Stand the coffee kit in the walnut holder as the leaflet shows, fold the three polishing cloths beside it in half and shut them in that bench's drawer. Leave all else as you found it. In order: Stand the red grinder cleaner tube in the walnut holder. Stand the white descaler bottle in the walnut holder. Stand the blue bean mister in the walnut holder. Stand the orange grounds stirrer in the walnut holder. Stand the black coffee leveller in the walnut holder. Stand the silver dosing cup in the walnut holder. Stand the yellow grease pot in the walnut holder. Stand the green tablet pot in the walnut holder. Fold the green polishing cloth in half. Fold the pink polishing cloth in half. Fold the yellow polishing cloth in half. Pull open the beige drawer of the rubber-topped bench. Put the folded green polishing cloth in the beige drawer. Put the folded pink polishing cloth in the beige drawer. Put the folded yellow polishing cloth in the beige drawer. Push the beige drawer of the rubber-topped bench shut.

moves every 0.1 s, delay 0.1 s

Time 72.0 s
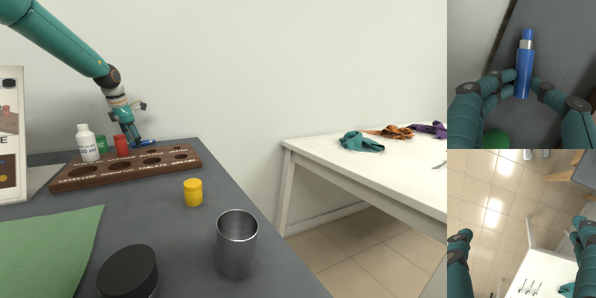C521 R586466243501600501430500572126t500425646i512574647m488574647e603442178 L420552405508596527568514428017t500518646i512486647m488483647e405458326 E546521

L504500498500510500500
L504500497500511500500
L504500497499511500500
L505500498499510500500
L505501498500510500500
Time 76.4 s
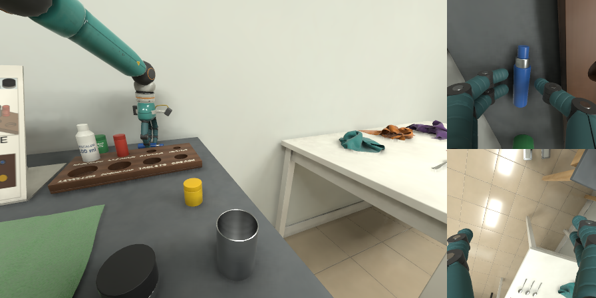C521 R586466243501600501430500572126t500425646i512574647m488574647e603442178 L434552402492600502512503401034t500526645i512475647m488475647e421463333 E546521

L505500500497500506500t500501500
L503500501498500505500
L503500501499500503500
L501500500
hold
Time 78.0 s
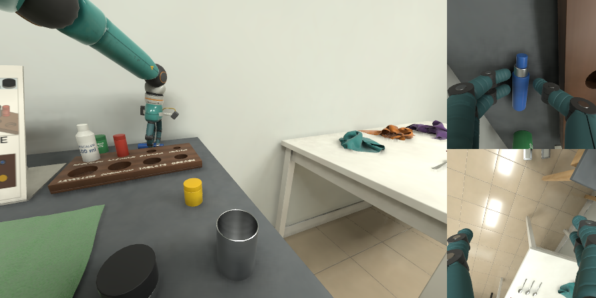C521 R586466243501600501430500572126t500425646i512574647m488574647e603442178 L436553402483599498512500401027t500523645i512479647m488479647e429467336 E546521

Lt500496500i500506500m500505500
Lt500496500i500506500m500505500
Lt500498500i500501500m500505500
Li500502499m500501499
Lt500495498i500505498m500503498
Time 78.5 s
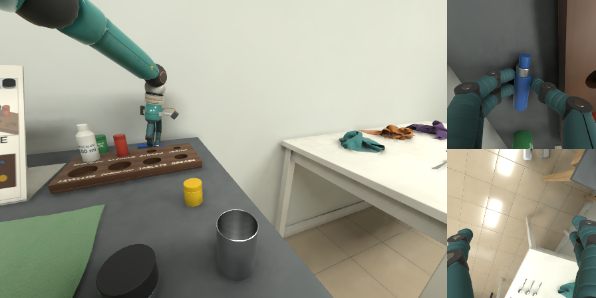C521 R586466243501600501430500572126t500425646i512574647m488574647e603442178 L436553402483599498512500401019t500520646i512483647m488484647e429467336 E546521

hold
Lm500503499
hold
hold
L500495500
L500490500
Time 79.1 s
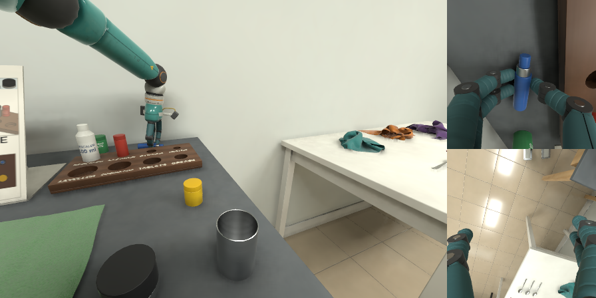C521 R586466243501600501430500572126t500425646i512574647m488574647e603442178 L436553402483599498512500401018t500519645i512484647m488484646e429467336 E546521

L500488500
L500490500
L500494500
hold
hold
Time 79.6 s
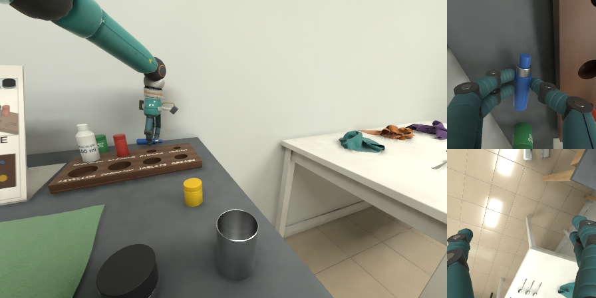C521 R586466243501600501430500572126t500425646i512574647m488574647e603442178 L436548402483599498512500401018t500519645i512484647m488484646e428464335 E546521

hold
L501496499500499499500
L502492499500497498500
L503488498501496496500
L504486497501495495500
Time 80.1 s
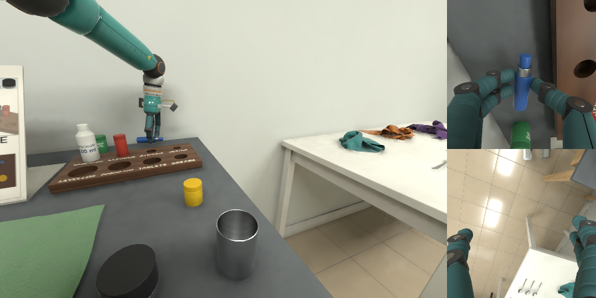C521 R586466243501600501430500572126t500425646i512574647m488574647e603442178 L436546402485599498514500401018t500519645i512484647m488484646e427463335 E546521

L504482496501493493500
L505480496501491492500
L505481496502490491500
L506484496503489491500
L505489496503487491500
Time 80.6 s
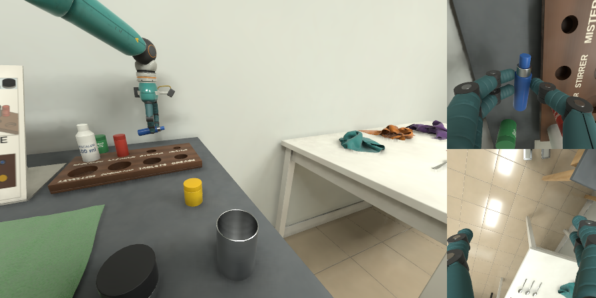C521 R586466243501600501430500572126t500425646i512574647m488574647e603442178 L439536400500600500529500404018t500519645i512484647m488484646e419457332 E546521

L505495496503486491500
L505499497504486491500
L505499497504486491500
L504499496505486491500
L504500496505485492500
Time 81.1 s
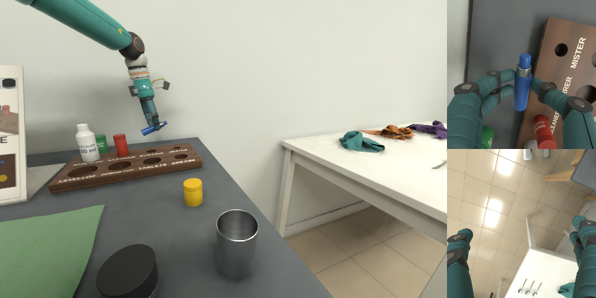C521 R586466243500600501430500572126t500425646i512574647m488574647e603442178 L443534398515598509553500415018t500519645i512484647m488484646e409453327 E546521

L504500497506485493500
L505500497506486493500
L505499496507486493500
L505499496507486493500
L505500496507485493500
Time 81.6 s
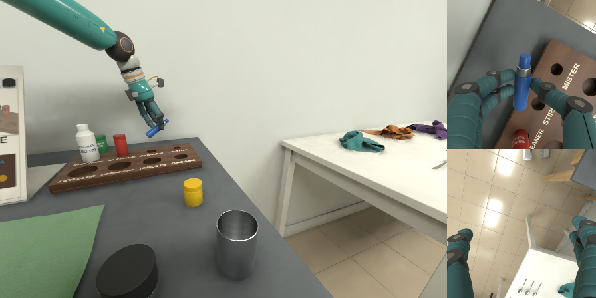C521 R586466243501600501430500572126t500425646i512574647m488574647e603442178 L445533396523594526574500433018t500519645i512484647m488484646e400451321 E546521

L505500496507486494500
L505500496508486494500
L506500496508485495500
L506500496508485495500
L506499496509485496500
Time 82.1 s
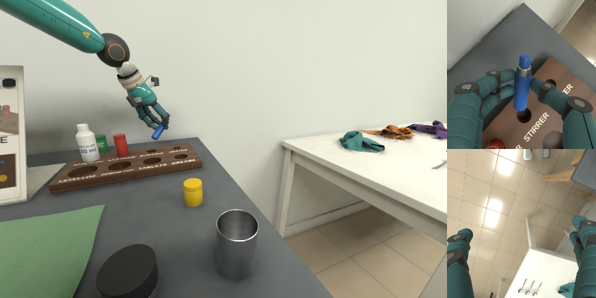C521 R586466243501600501430500572126t500425646i512574647m488574647e603442178 L448533394523586545589499455018t500519645i512484647m488484646e394450315 E546521

L505499496509485496500
L506499497509485496500
L506500497510485497500
L507500497510485498500
L507499497510485498500
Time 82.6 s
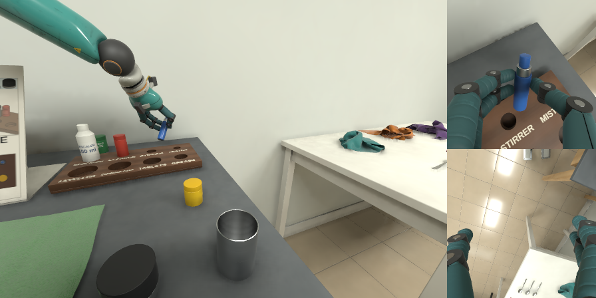C521 R586466243501600501430500572126t500425646i512574647m488574647e603442178 L451533393513576564598499481018t500519645i512484647m488484646e393450315 E546521

L507499498510485498500
L507500497510486499500
L507500497510485500500e520503515
L507499497510485500500e523503518
L508499497510485500500e525504517
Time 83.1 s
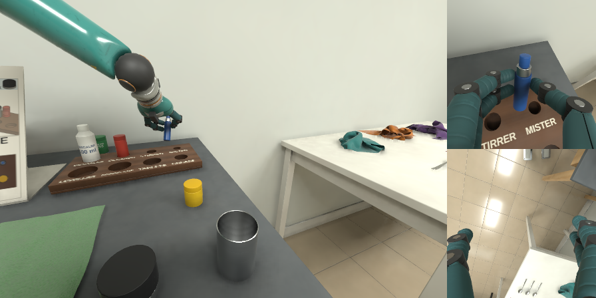C521 R586466243501600501430500572126t500425646i512574647m488574647e603443178 L454533391494562578600498508018t500519645i512484647m488484646e400453321 E546521

L507503496509485501500e528509518
L508498498510485502500e530508517
L507498497509485502500
L507501496509485503500
L507501497509486504500
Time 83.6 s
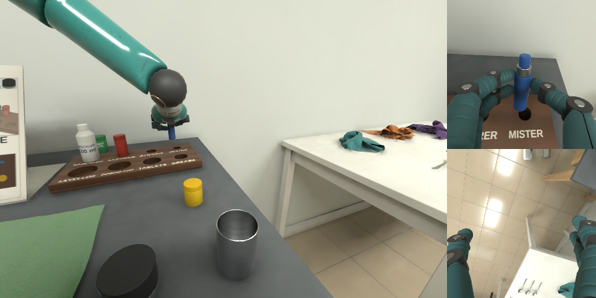C521 R586466243501600501430500572126t500425646i512574647m488574647e603442178 L458532390471548583594497535018t500519645i512484647m488484646e416456330 E546521

L507500498509486504500
L506501498508486504500
L506502497508487504500
L506503497507489504500
L505505498505490504500
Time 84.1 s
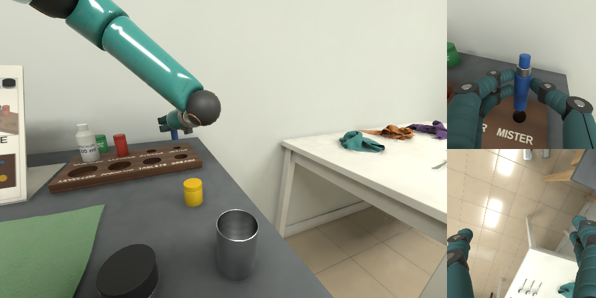C521 R586466243501600501430500572126t500425646i512574647m488574647e603442178 L460532388447532579582497557018t500519645i512484647m488484646e434463336 E546521

L503507498504491503500e525510502
L503507499504493503500e524508501
L503506499504494503500e522508500
L503507499504494503500e520509500
L503507499503494503500e520509499
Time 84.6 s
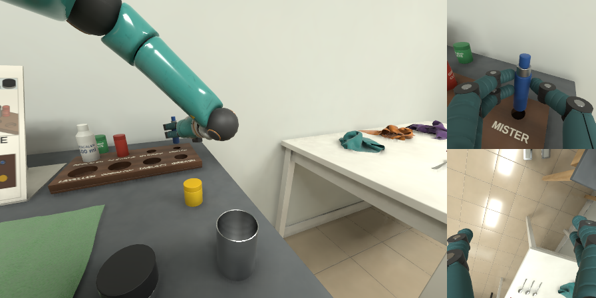C521 R586466243501600501430500572126t500425646i512574647m488574647e603443178 L462535387434522572573497568018t500519645i512484647m488484646e447469337 E546521

L502506499502494503500e518508499
L502503499502496502500e514505498
L501504499502497501500
hold
hold
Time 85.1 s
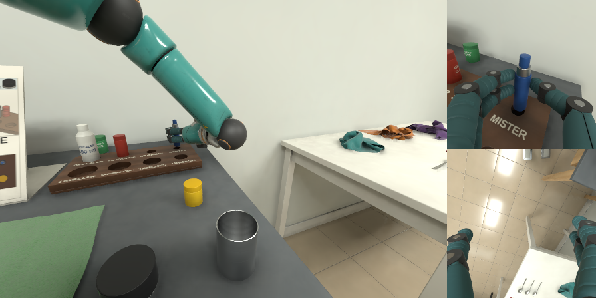C521 R586466243501600501430500572126t500425646i512574647m488574647e603442178 L463538387428516567568496574018t500519645i512484647m488484646e455473336 E546521

hold
hold
L500501500499500500500
L500503500
L500504500
L500503500
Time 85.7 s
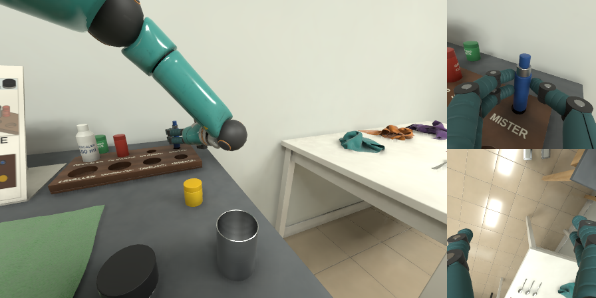C521 R586466243501600501430500572126t500425646i512574647m488574647e603443178 L463539387428517567568497574018t500519645i512484647m488484646e455474336 E546521

L499502500499500500500
hold
L500500499
hold
hold
